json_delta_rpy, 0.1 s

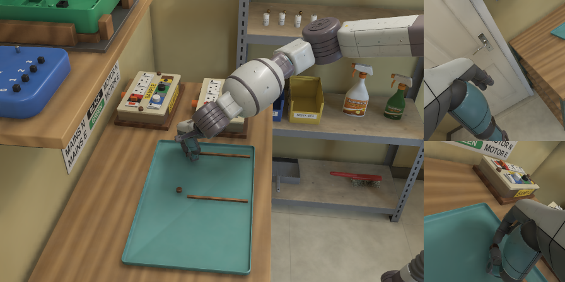R 785 -274 13, 2 -4 -100, 52 -85 4, 3, tips 24 40 133, 27 72 136, 9 55 82. L 459 576 291, 0 0 -100, -100 0 0, 119, tips 21 14 152, 30 -130 154, 6 -130 154. Base. Camera 580 802 953, 9 -77 -63, -99 -12 1

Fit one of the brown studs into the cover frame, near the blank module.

{"right": {"position": {"x": 0.0, "y": 0.0, "z": 10.0}, "grip": 0.00}}
